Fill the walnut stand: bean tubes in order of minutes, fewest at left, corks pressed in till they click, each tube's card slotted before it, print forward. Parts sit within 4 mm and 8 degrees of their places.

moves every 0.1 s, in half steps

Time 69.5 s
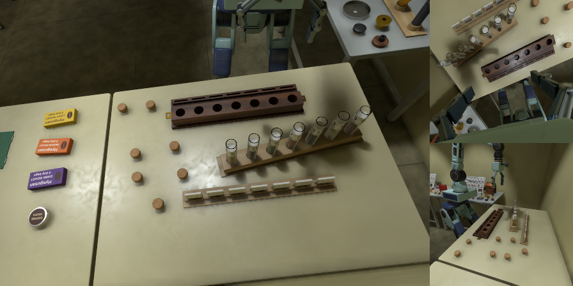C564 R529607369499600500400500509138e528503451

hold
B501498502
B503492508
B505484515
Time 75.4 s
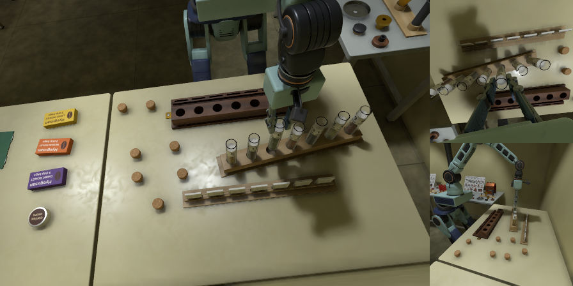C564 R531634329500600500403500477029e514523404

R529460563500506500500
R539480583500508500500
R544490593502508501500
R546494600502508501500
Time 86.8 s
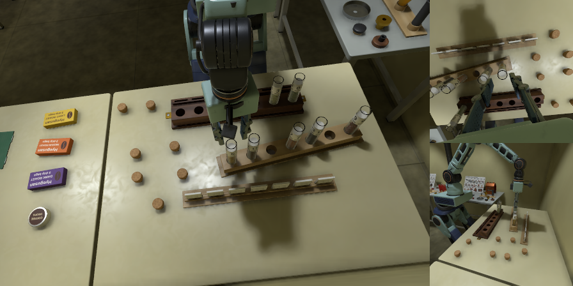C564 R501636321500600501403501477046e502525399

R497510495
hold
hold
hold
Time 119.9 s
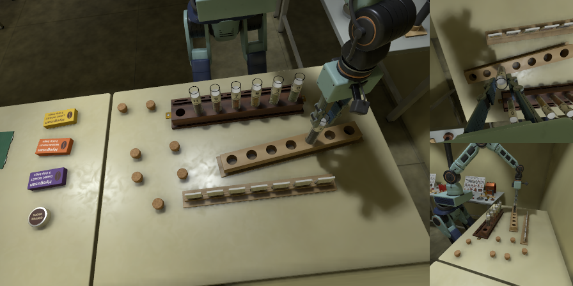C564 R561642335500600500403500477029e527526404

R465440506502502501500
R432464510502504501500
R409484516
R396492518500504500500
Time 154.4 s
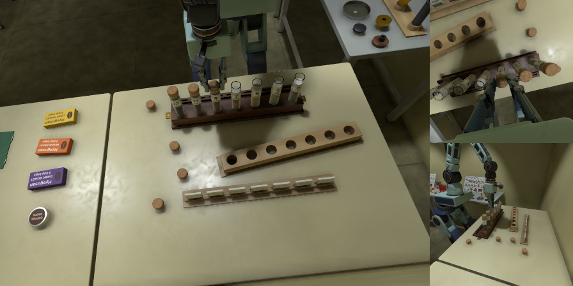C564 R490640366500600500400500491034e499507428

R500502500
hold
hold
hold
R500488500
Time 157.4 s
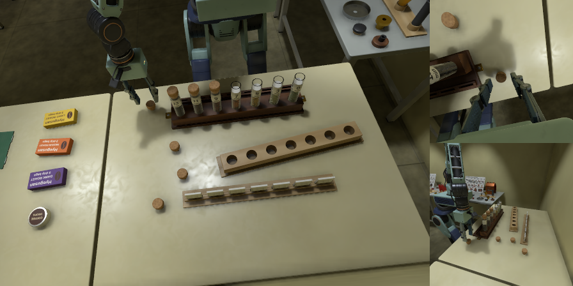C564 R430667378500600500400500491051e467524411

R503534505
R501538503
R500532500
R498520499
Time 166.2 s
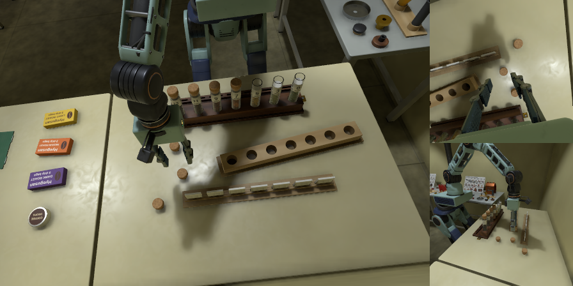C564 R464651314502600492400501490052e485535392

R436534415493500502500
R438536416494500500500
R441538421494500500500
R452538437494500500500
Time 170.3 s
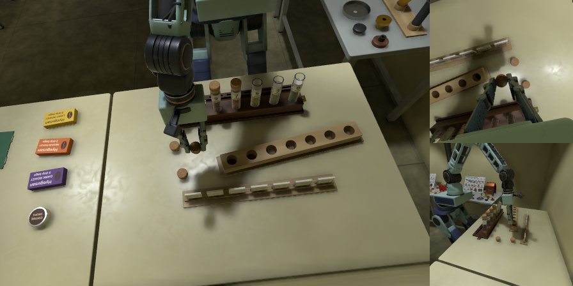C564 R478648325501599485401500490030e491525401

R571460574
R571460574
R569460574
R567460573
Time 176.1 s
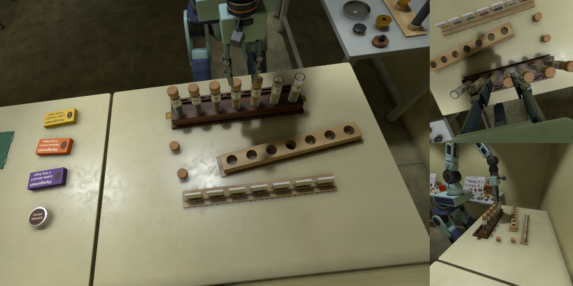C564 R507631362501599490400500491051e503504437

R412530454504500501500
R410536453504500501500
R414544454504500501500
R417548457504500501500
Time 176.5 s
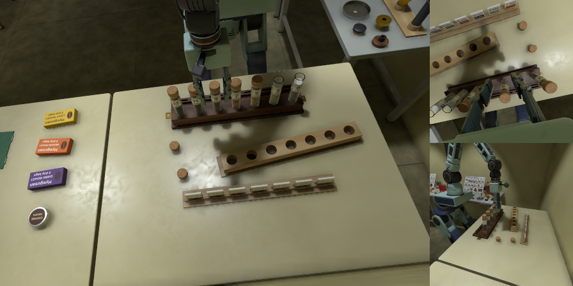C564 R490637353501600493400501490051e498510422

R419552458504500501500
R419552458503500503500
R418552460503500503500
R419554458504500501500
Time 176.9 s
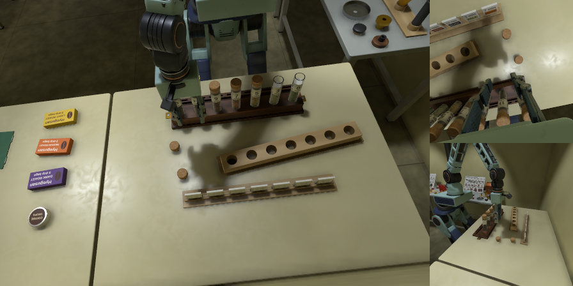C564 R470650343501600498400500490051e490520406

R426552460502500501500
R433552467501500503500
R453548477501500503500
R473542485
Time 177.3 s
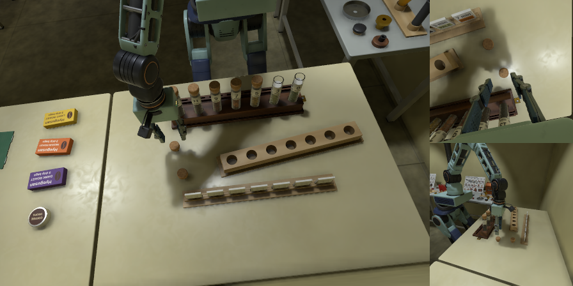C564 R457660337501600500400501490051e482532396

R488526492
R497510497
hold
R502502501
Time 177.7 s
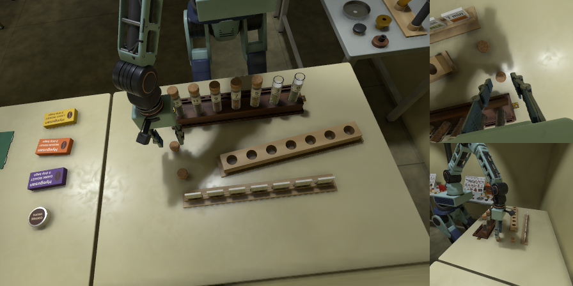C564 R454665335500600500400500490051e480535394

hold
hold
hold
R501510503
R502522507
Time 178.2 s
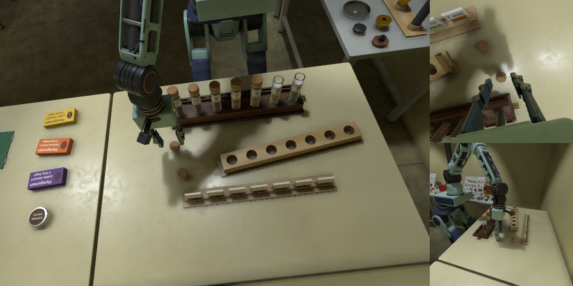C564 R454666335500600500400500490051e480535394

R503534505
R502538501
R500532500
R500520500
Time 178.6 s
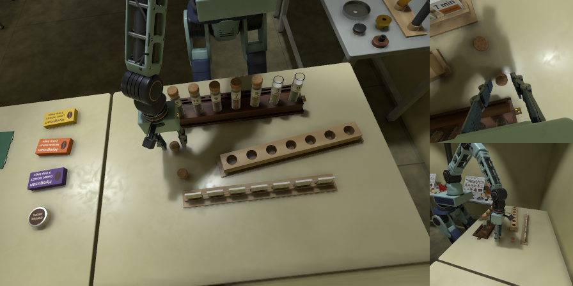C564 R455674336500600500400500490051e479539391

hold
hold
R500500500500500500460
R500500500500500500460
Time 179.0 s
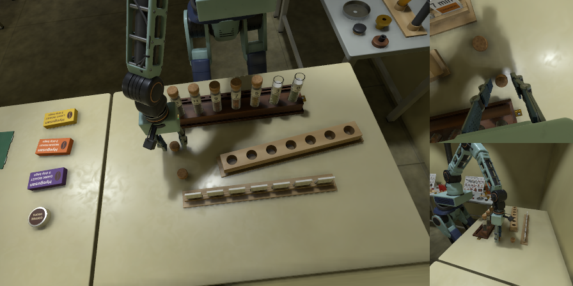C564 R455675336500600500400500490048e479539391

R500500500500500500460
R500500500500500500462
hold
hold
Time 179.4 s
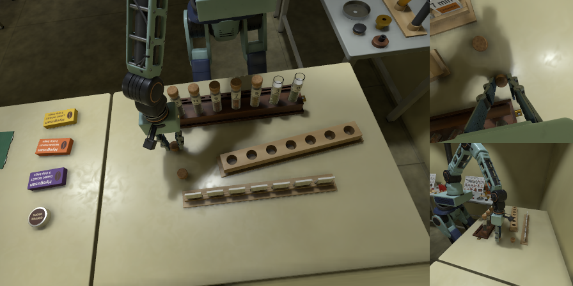C564 R455675336500600500400500490030e479539391

hold
hold
R500486500
R505468504
R526446512
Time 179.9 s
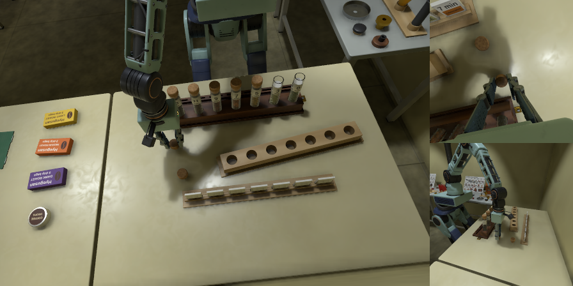C564 R455671336500600500400500490030e480537392

R547432519
R567428527
R577434534
R583436536
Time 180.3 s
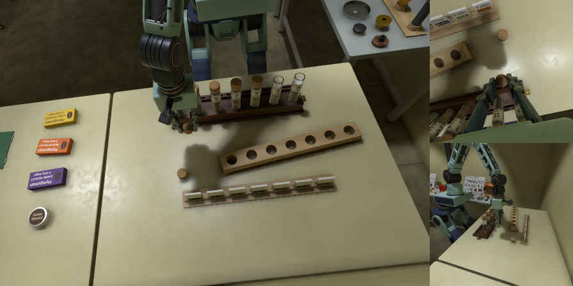C564 R471655343499600499400499490030e489524402

R583438536
R584438534
R584436534
R585438537
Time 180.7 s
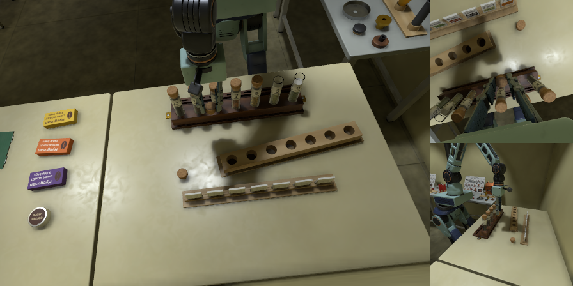C564 R489641350499600499400499490030e499513415

R585444537
R591448537
R593456539
R596466540
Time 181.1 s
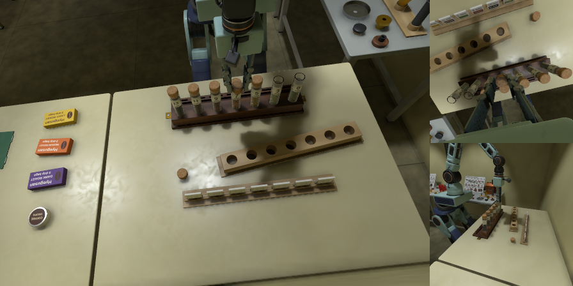C564 R506631358499600499400499490030e505507428

R600476542
R598486541
R596494540
R583510536
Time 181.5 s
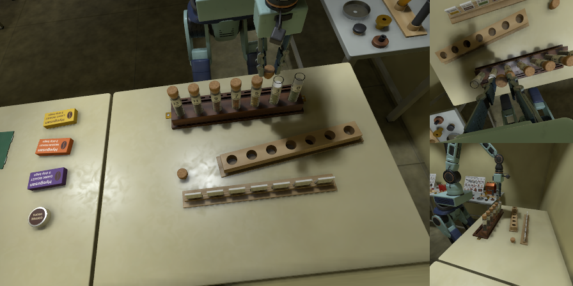C564 R528627367499600499400499490030e509505435

R563524526
R534528513
R511524505
hold
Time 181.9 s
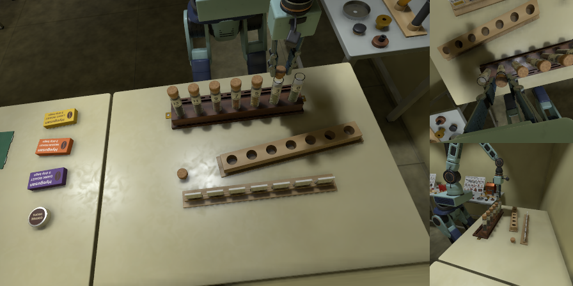C564 R537632370500600500400500490030e512506434

R500504500
hold
hold
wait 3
R501506498
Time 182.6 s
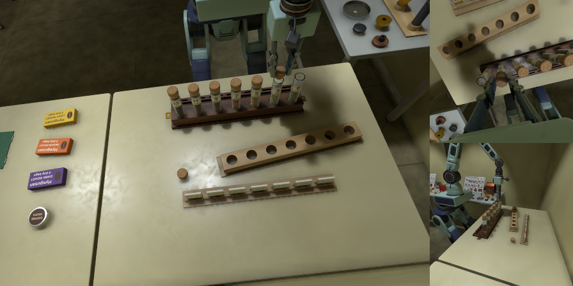C564 R537633370500600500400500490030e512506433

R503512499
R503516499
R500516500
R499518502
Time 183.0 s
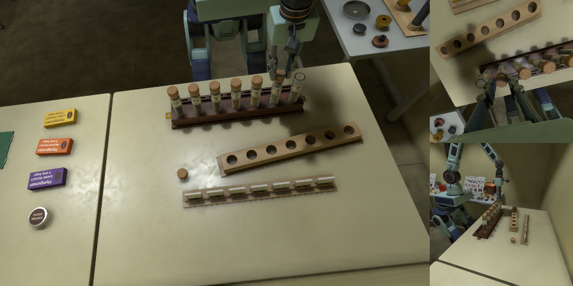C564 R537637370500600500400500490030e513507431

R500520500
R500520500
R500518500
R499518502
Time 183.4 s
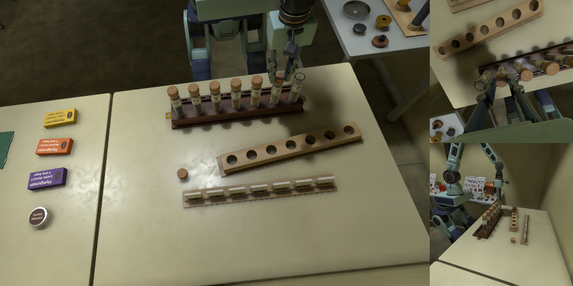C564 R537639370500600500400500490030e514507429

R499524502
R499526502
R499520502
R499508502
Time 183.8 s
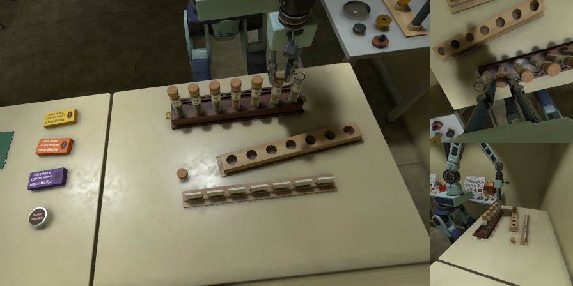C564 R537640370500600499400500490030e514508428

R499494504
R499482504
R499474502
R500482500
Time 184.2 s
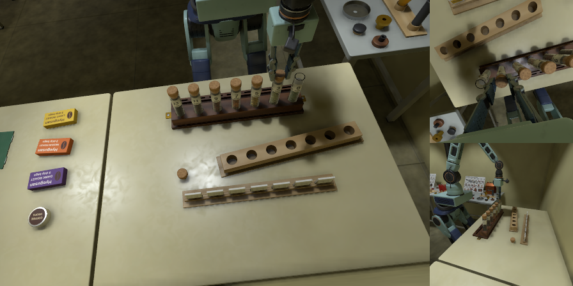C564 R537636370500600499400500490030e513507431

R500494500502500501500
hold
hold
hold
R500508500
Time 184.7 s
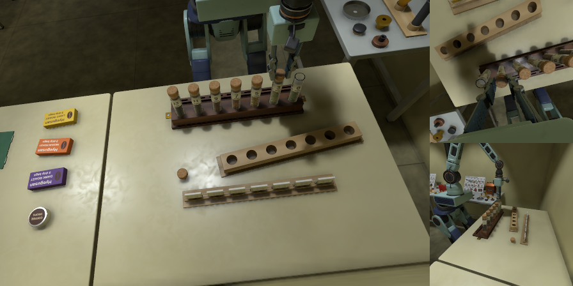C564 R537636370500600500400500490030e513507431

R500516500
R500518500
R500514500500500500514
hold
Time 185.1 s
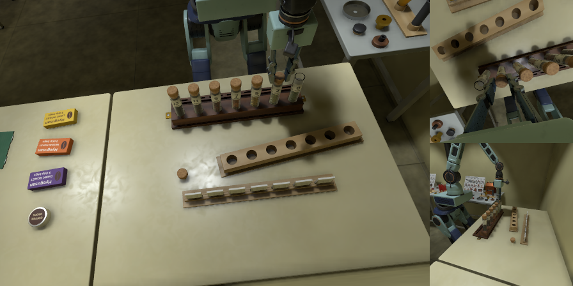C564 R537640370500600500400500490034e514508429

R500502500
hold
hold
hold
R500486500
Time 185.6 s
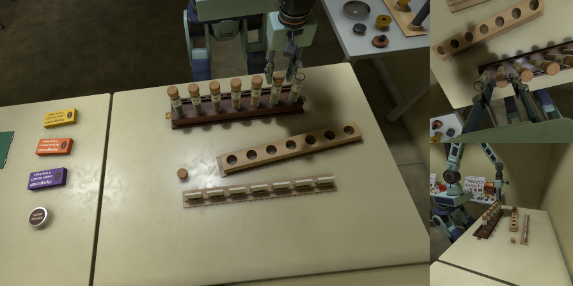C564 R537640370500600500400500490044e514508429

R498470499500500500507
R493454496
R483452486
R462478467
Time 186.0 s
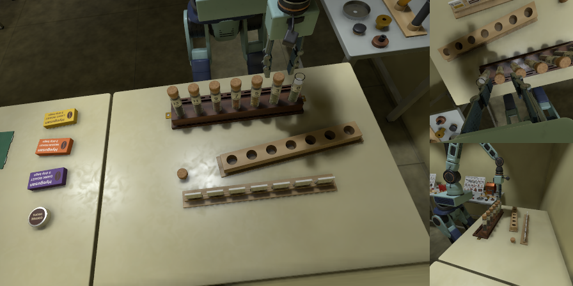C564 R534630368500600499400500490051e511506434

R440508450
R425528439
R419534437
R419536437
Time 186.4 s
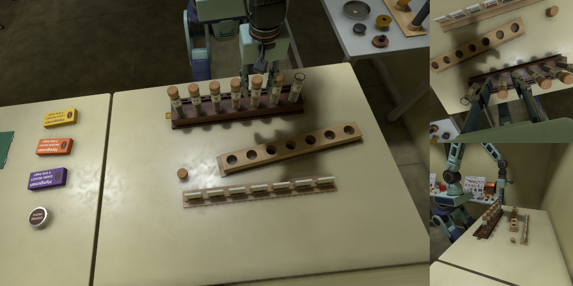C564 R518636355500600501400500490051e509509424

R418536435
R418534435e483534440
R416536434
R418536435
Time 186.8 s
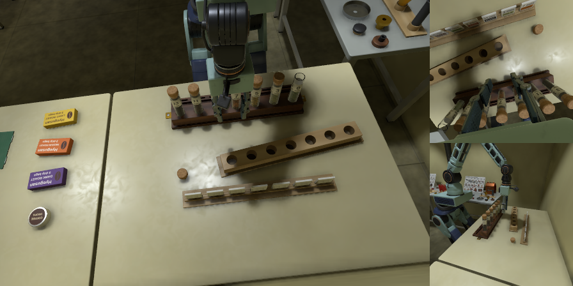C564 R499644341500600501400500490051e504517410

R420534435
R418536433
R416536434
R418536435
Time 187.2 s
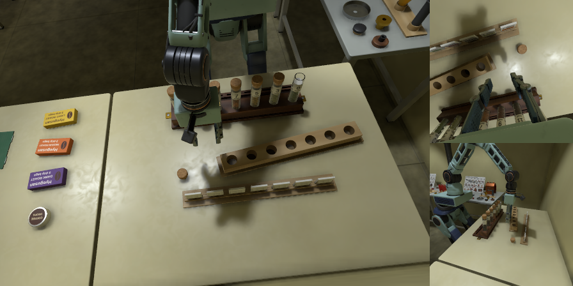C564 R481652327500600501400500490051e496528397

R421534436
R425536439
R428538442
R447540456
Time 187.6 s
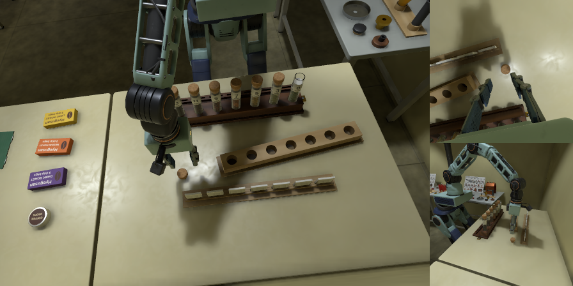C564 R465660314500600501400500490051e487542387

R468538473
R487526488
R495514494
hold
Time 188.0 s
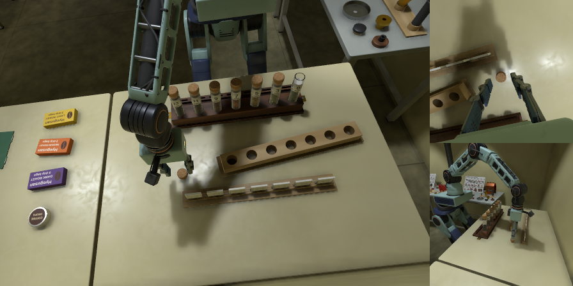C564 R462665311500600500400500490051e484549383

R502502501
hold
hold
hold
R501510504
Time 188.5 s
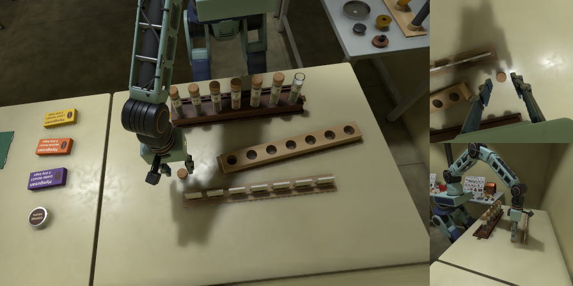C564 R462666312500600500400500490051e484549383

R502522507
R503534505
R502538501
R500530500
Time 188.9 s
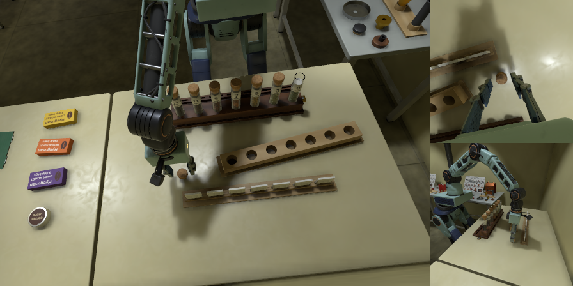C564 R463672313500600500400500490051e484552382

R500518500
R500506500
hold
R500500500500500500460
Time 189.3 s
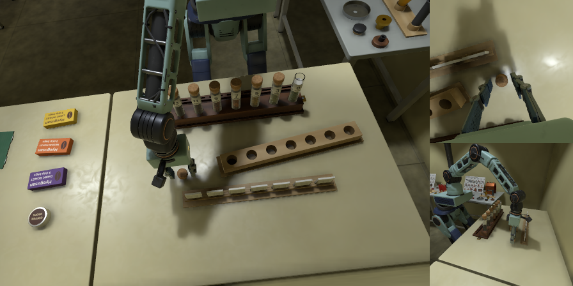C564 R463674313500600500400500490051e484553381

R498500499500500500460
R498500499500500500460
R500500500500500500461
hold
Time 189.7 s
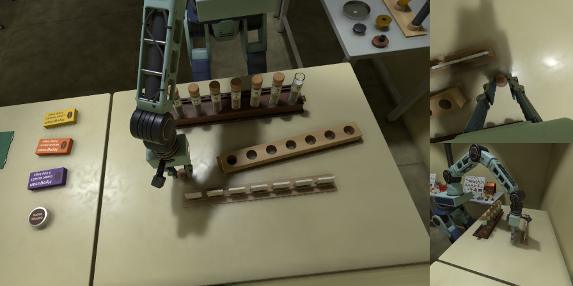C564 R462674312500600500400500490031e484553381

hold
hold
hold
R500486500
R505470504
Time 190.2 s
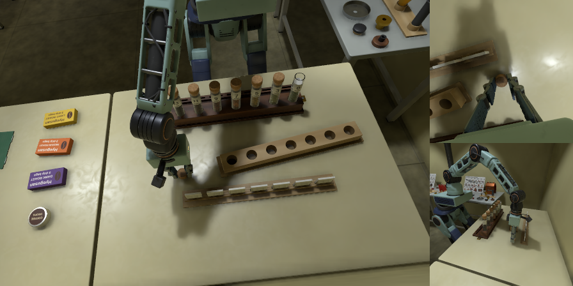C564 R462674312500600500400500490030e484552382

R524454518
R547444531
R566444544
R576450551
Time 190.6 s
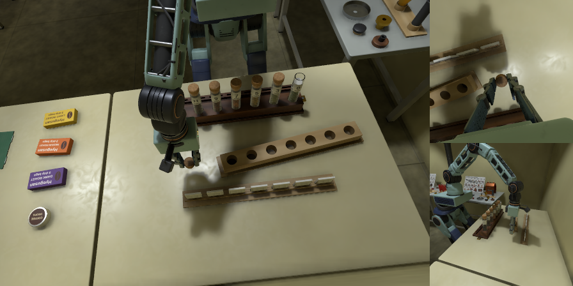C564 R471662318500600499400499490030e489540388

R581456555
R583456555
R583458555
R583458555
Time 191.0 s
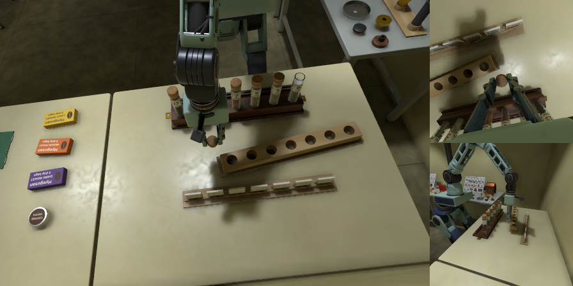C564 R487654329499600499400499490030e499526399

R581458555
R581456555
R583456555
R581456555
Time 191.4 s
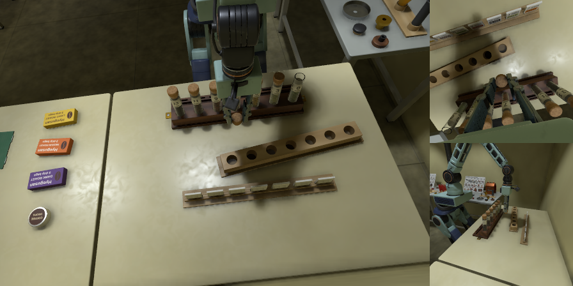C564 R508643342500600499400499490030e507516411

R581458555
R581458555
R583458555
R583462555
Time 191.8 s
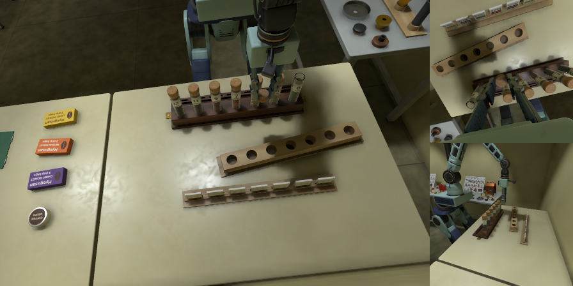C564 R526633354500600499400499490030e512510423

R585468558
R585474558
R581486555
R575500548
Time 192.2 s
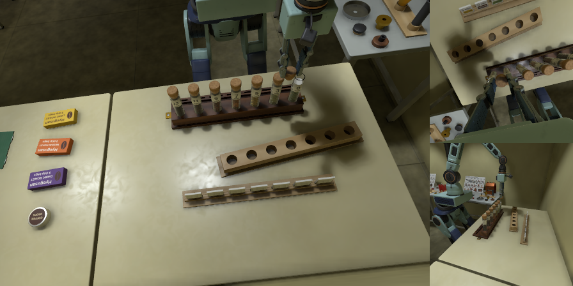C564 R544628367499600499400499490030e515507433

R554518536
R530528520
R512526508
R504514501
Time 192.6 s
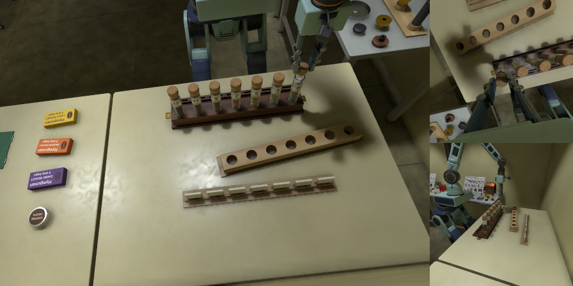C564 R552632372500600500400500490030e518507432

hold
hold
hold
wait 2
R500506500
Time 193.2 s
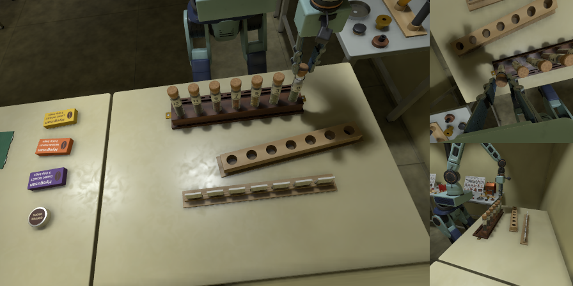C564 R552633372500600500400500490030e518507432

R500512500
R500516500
R500518500
R500518500
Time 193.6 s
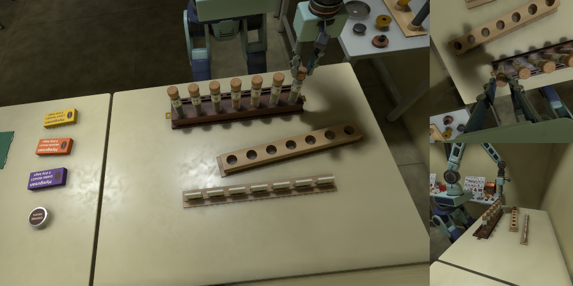C564 R552637372500600500400500490030e519508430

R500520500
R500520500
R500518500
R500520500
